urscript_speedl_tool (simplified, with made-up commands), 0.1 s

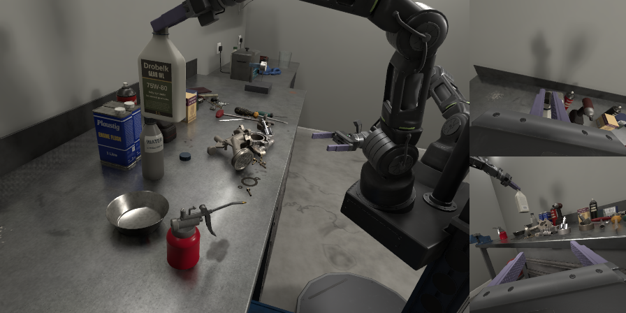R 417 520 1154, -95 -3 -30, -30 0 95, 108. L -167 75 756, -84 47 28, 32 -1 95, 16. Camera 1426, 4 47 88, 100 -8 0

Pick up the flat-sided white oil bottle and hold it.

right: speedl(in_tool([0.000, 0.000, 0.001, 0.00, 0.00, 0.00]), a=5)
right: rq_move(5)
left: speedl(in_tool([-0.118, 0.203, -0.148, -0.87, -0.03, 0.41]), a=5)
left: rq_move(255)
